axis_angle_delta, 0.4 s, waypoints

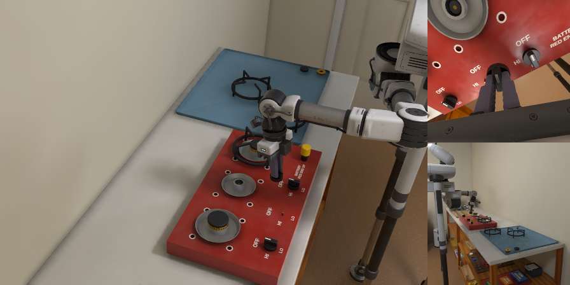R 487 374 158, -18 6 -98, -34 -94 0, 12. Base. Camera 280 1518 1164, 26 -74 -62, -93 -36 4

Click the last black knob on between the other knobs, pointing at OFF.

position: -4.4 6.3 -3.6; rotation: 0.02 0.00 1.00 17.0; gripper: 0.0
base: 0.0 0.0 0.0
